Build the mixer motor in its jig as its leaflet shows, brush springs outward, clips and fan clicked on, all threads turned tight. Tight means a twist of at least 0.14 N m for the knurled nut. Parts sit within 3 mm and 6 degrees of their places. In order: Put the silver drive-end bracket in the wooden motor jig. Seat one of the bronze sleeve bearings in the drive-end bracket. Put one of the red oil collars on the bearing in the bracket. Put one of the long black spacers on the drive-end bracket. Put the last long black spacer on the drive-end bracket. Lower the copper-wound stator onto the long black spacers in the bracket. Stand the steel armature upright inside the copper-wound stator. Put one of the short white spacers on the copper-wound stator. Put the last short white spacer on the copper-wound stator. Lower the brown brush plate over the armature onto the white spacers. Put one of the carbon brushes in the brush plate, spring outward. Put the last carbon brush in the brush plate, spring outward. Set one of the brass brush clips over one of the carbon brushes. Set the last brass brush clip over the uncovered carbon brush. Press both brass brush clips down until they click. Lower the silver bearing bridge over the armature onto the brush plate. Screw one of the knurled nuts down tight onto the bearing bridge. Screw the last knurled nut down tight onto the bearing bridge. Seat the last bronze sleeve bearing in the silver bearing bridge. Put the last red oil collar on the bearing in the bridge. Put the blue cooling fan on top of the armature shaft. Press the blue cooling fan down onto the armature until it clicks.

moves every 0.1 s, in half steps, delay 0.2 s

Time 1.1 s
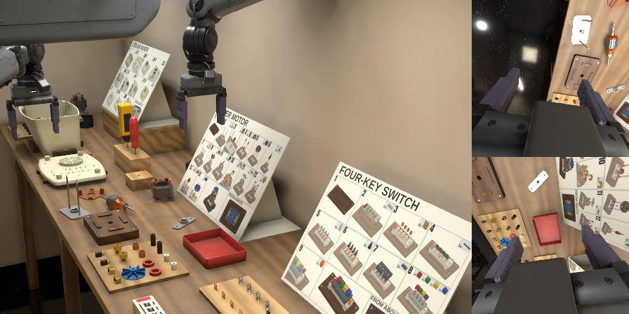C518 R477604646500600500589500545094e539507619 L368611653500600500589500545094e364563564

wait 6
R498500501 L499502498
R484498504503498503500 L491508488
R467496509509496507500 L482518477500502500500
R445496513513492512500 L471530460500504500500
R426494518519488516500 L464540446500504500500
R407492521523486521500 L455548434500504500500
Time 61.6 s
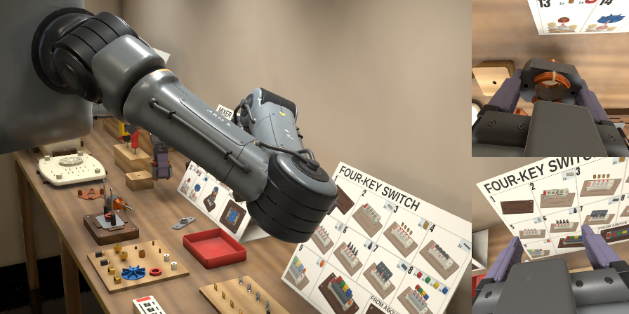C518 R538612546566565537541509409094e515570446 L443654709500600500524500403081e396583635

R500460502e500458500 L500454502e502458500
R500458502e500460502 L502452504e502458500
R500458502e500458500 L502454502e502458500
R500458502e500456498 L500454502e500458500
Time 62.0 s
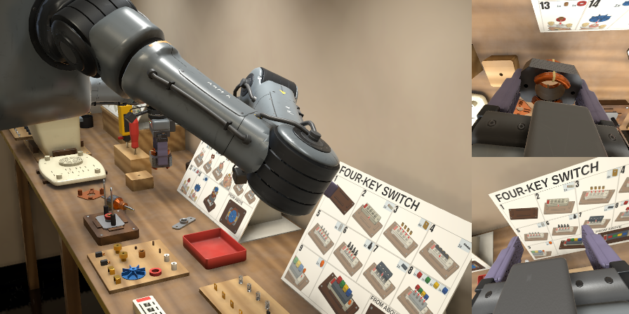C518 R538602546566565536541509409094e515561445 L442644709500600500524500403081e396574635

R500458500e500458500 L500454500e500458500
R500458500e500458500 L500454502e502458500
R500458502e500458500 L500454502e502458500
R500458502e500460502 L502452502e502458500
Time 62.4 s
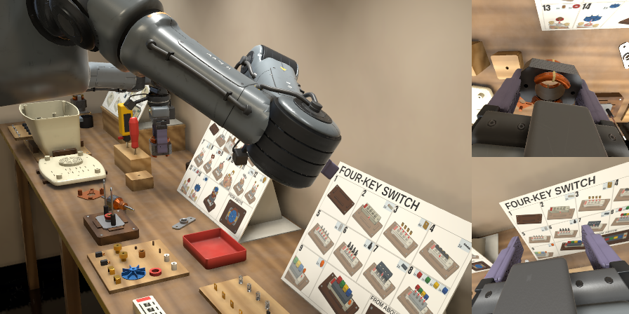C518 R538593546566565536541509409094e515552445 L442636708500600500524500403081e396564635

R500456502e500462502 L502452502e502458500
R502456502e500460502 L500452502e502458500
R500458500e500458500 L500454502e500458500
R500460500e500458498 L500456502e500458500
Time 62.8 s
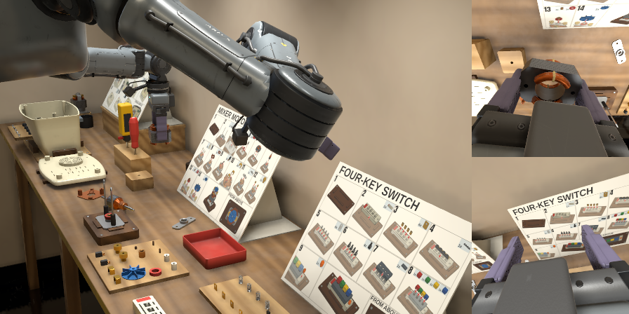C518 R538584546566565537541509409094e515543446 L443626709500600500524500403081e396555635

R500460500e500456496 L500456502e502458502
R500460502e500458498 L500454502e502458500
R500458502e500460502 L502452502e502458500
R500460502e502456500 L502456502e502458500
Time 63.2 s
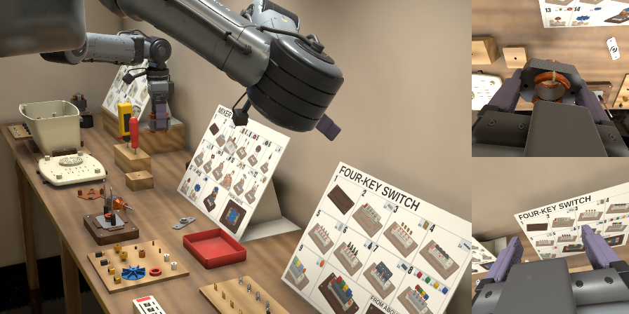C518 R538574546567565536541509409094e515533445 L442616709500600500524500403081e396546635

R502458502e500458500 L500456502e500458500
R502458500e500456498 L500456500e500458500
R500464502e502448492 L500460502e500456500
R500474502e505442486 L500468502e502458502
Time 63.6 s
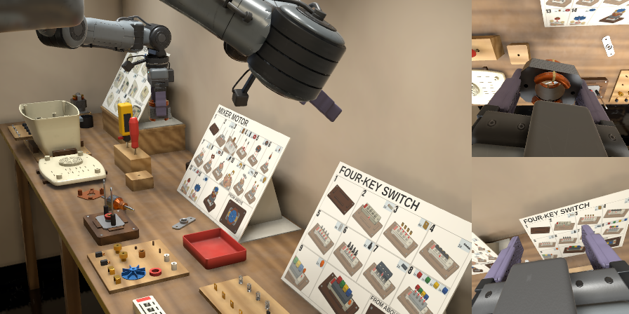C518 R538565546567565536541509409094e515524445 L442608709500600500524500403081e396537635

R500482500e502460490 L500476502e502472502
R500488500e500484496 L500486502
Re500498500
hold
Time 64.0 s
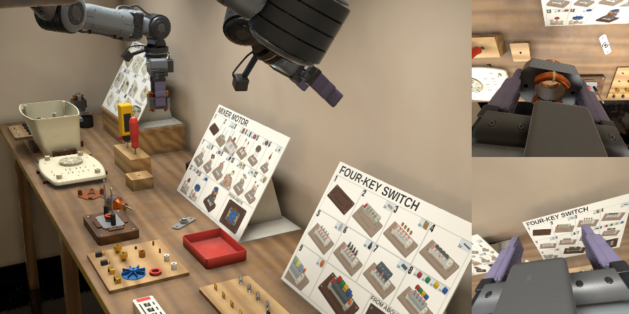C518 R538560546566565536541509409094e516515444 L442603709500600500524500403081e396530636

hold
L500494500
L496500490
L489508475500498500500
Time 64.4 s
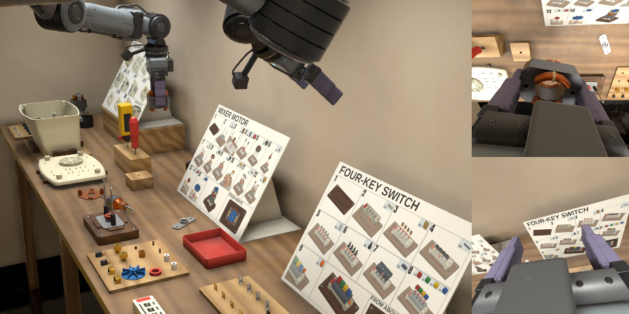C518 R538560546566565536541509409094e516516444 L442603709500600500524500403081e396531635

L482518457500496500500
R500500500 L475526445500494500500
L467534432498492500500
L464538424498492500500
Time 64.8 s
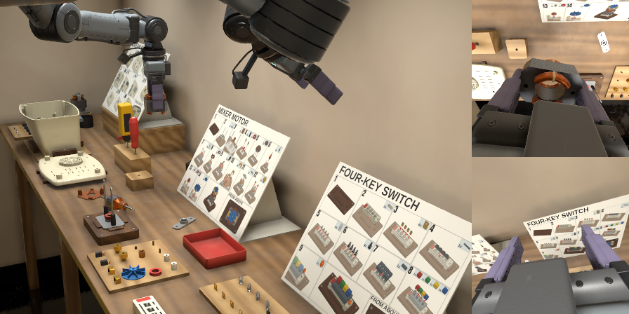C518 R538560546566565536541509409094e516515444 L439606701500600501526501404081e391541626

L462540420500492500500
L462538420500492500500
L464538420500492500500
L464538420500492500500
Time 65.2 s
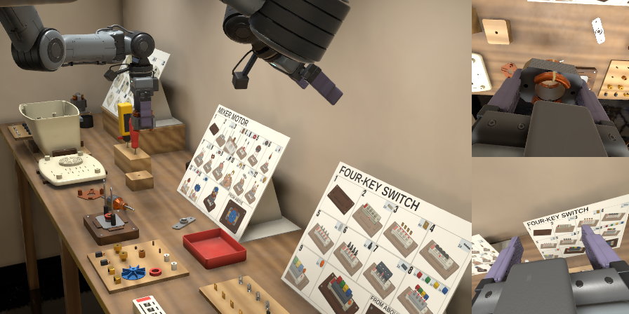C518 R538560546566565536541509409094e516515444 L431615684500600500533500405081e384555608

L464540420500492500500
L462540420498492500500
L464538422498492502500
L466538424500492500500
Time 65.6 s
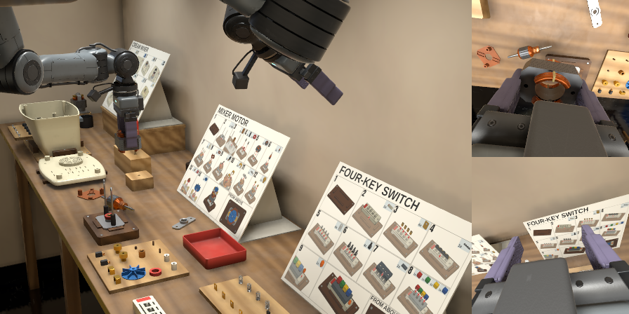C518 R538560546566565536541509409094e516515444 L423625666500600500538500408081e375561591

L469538436500494500500
L476538451500496500500
L487528471500498500500
L493518486500498500500
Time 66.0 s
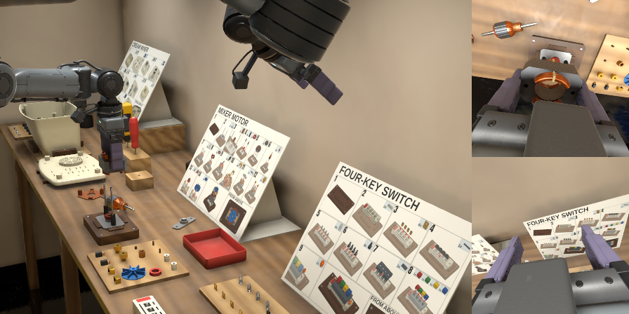C518 R538560546566565536541509409094e516515444 L415635650500600500543500410081e365563580

L496508494
hold
hold
hold
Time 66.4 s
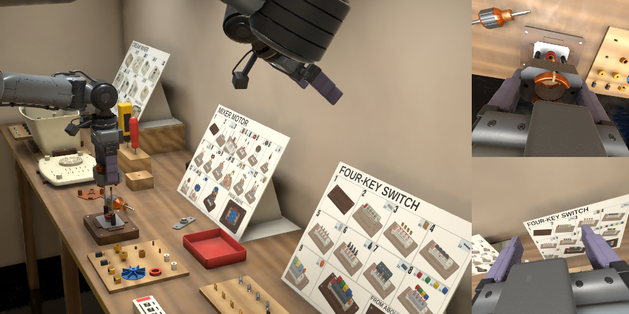C518 R538560546566565536541509409094e516515444 L414639647500600500544500410081e362563579

hold
L500502502
L500510502
L500514500
L502514500
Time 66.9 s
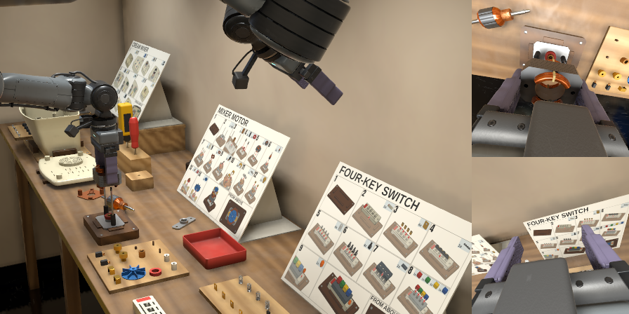C518 R538560546566565536541509409094e516515444 L414641647500600500544500410081e362563580

L500526502
L500538502
L500546500
L500548500
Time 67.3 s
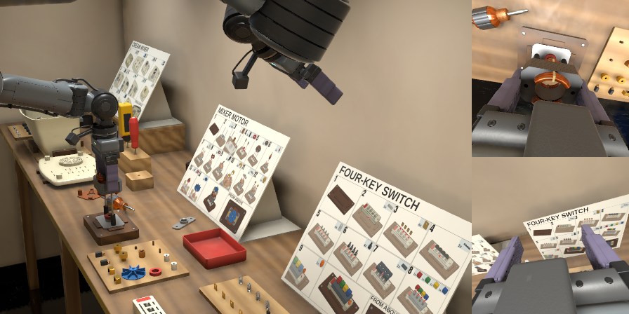C518 R538560546566565536541509409094e516515444 L414649647500600500544500410081e361562584

L500542500
L500534502
L500522502
L500514500
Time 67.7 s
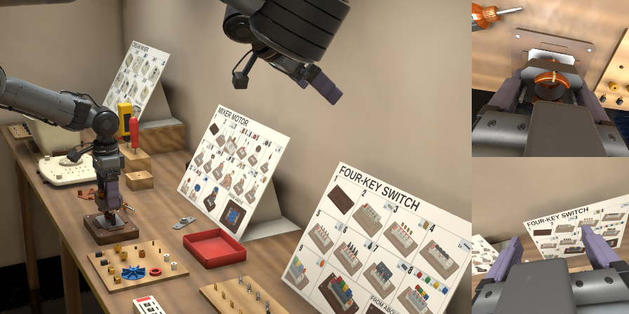C518 R538560546566565536541509409094e516515444 L414658647500600500544500410081e361562588

L500504502
hold
hold
L500502500500500500510
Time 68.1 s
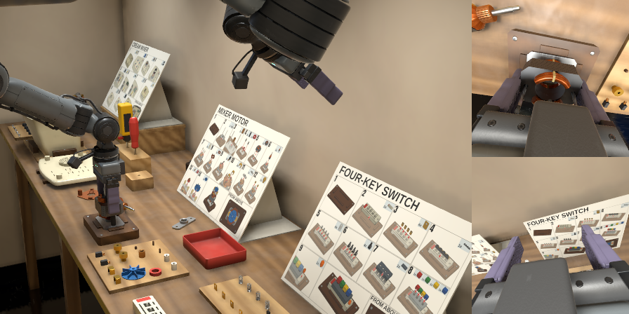C518 R538560546566565536541509409094e516515444 L414660647500600500544500410081e362562589

L500502500500500500505
hold
hold
hold
hold
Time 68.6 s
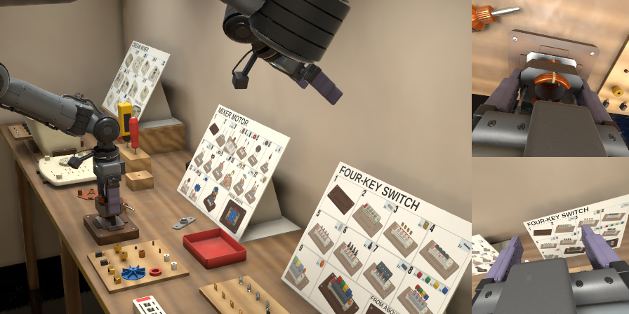C518 R538560546566565536541509409094e516515444 L414660647500600500544500410086e362562590

L500496500
L500484500
L500468500
L500450500
L502438498
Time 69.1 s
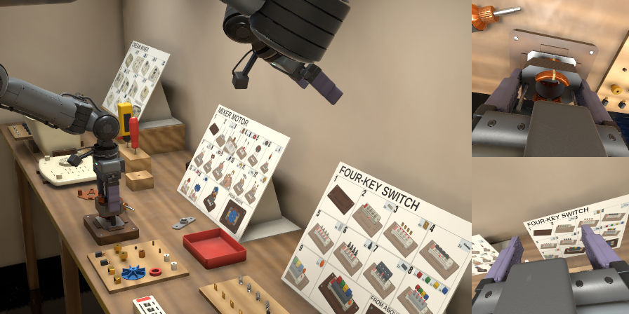C518 R538560546566565536541509409094e516515444 L414655647500600500544500410086e361562588

L502432498
L500434504500502502500
L501454518498520506500
L504474532496540510500
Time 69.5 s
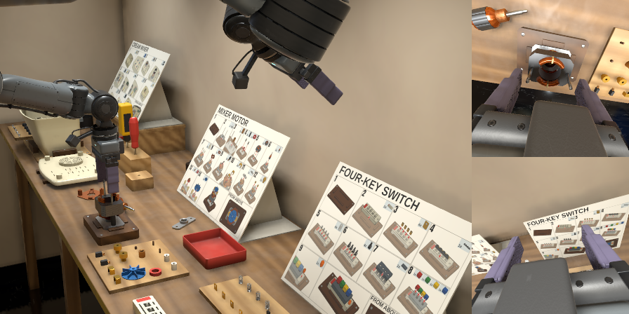C518 R538560546566565536541509409094e516515444 L414642647500600500544500410086e361563582

L506488548495554516500
L505498556497564520460
L507500560499568520460
L507500558501568518460
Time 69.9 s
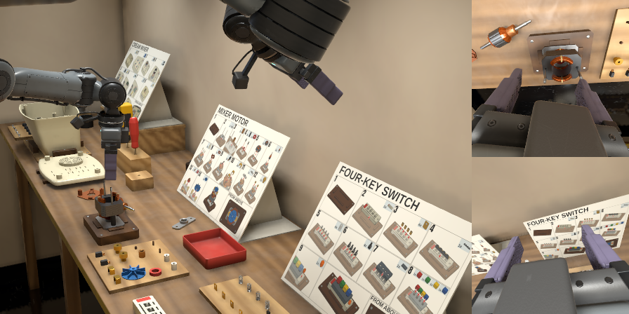C518 R538560546567565536541509409094e516515444 L415639657489599500506500400086e366560596

L509506561503566518500
L509516561505564518500
L507522556507560514460
L506526548508550510471
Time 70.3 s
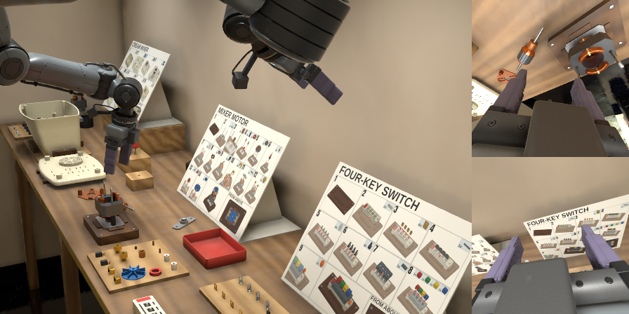C518 R538560546567565536541509409094e516515444 L417641672476596513451499413050e368553615

L504524534508536508500
L505516522506522504500
L502508510502510502500
L500502502500504500500
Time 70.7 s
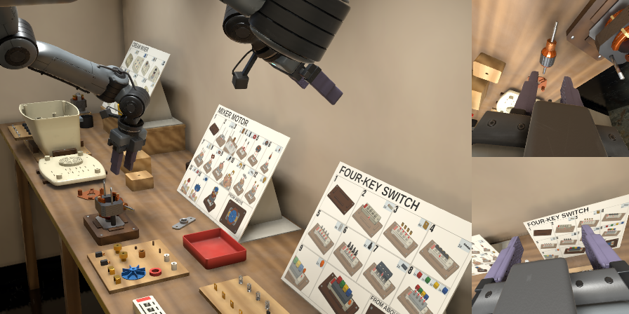C518 R538560546567565536541509409094e516515444 L418646679475594523432500427028e371548623

hold
hold
hold
hold
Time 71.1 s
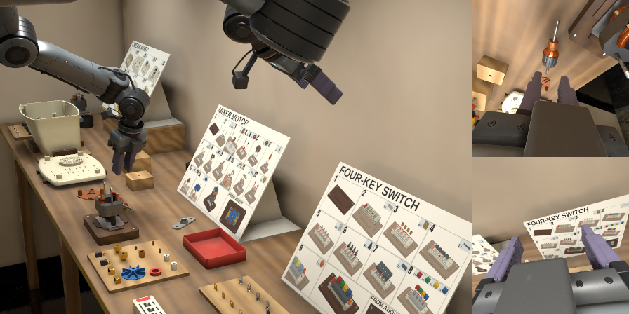C518 R538560546566565536541509409094e516515444 L418646679475594524431500428028e371547624

R500504500e500506500 L500504500
R500516500e500518500 L500516500e498518498
R500532500e500530500 L500532500e500534498
R500546500e502530494 L500546500e502540500
R500554500e503524488 L502552500e506540502
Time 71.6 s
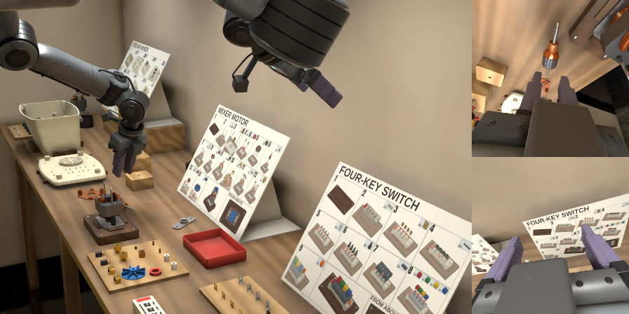C518 R538565546566565536541509409094e516519444 L418651679475594523431500428028e371551623

R500548498e502530492 L502546500e504540500
R500540498e500538498 L500540500e498540500
R500538500e500542500 L498538500e496540500
R500534500e498550506 L500532500e494542500
